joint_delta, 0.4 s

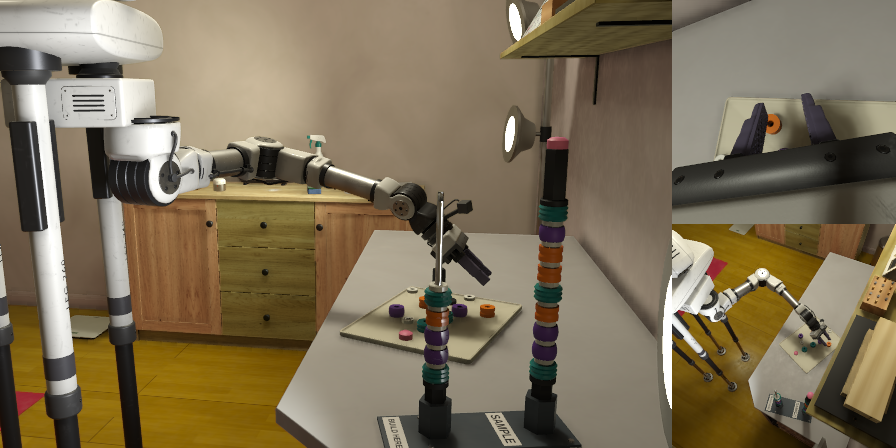R joints -66 91 103 95 107 31 -22, 900 123 108, 70 -23 -68, -30 -95 1, 40. Torso joints 672. Base. Camera 583 -1172 499, 0 98 -21, 100 -1 -1

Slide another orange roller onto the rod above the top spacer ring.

R514459520442567485455500 B500500500
